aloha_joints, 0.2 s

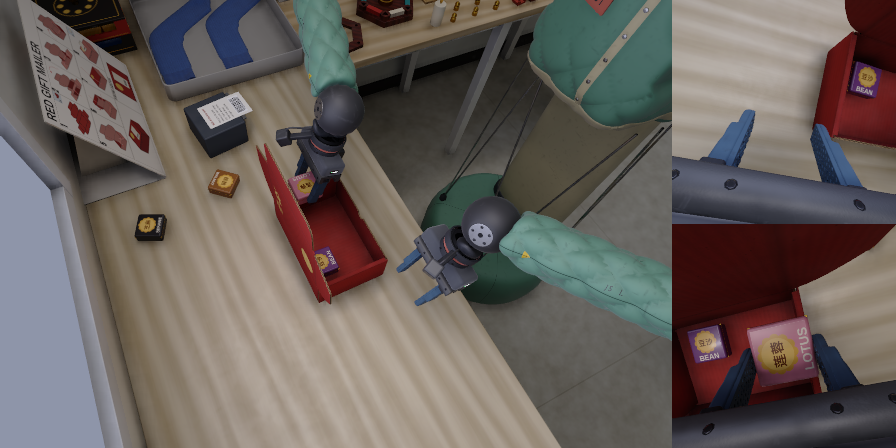R joints 87 35 -100 107 66 -76 81, 790 -70 905, 31 -2 -95, -7 -100 0, 57. L joints 92 57 -108 123 59 -62 73, 718 224 916, 41 -10 -90, -5 -99 9, 60. Torso joints 687. Base. Camera 1031 411 1694, -28 -41 -87, -87 49 5
[1.609, 0.986, -1.882, 2.139, 1.029, -1.080, 1.280, 0.54, 1.520, 0.611, -1.748, 1.862, 1.146, -1.321, 1.407, 0.52, 0.687, 0.000, 0.000, 0.000]

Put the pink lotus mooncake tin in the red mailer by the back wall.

[1.610, 0.985, -1.881, 2.141, 1.030, -1.082, 1.280, 0.54, 1.486, 0.540, -1.757, 1.790, 1.117, -1.292, 1.411, 0.46, 0.686, 0.000, 0.000, 0.000]
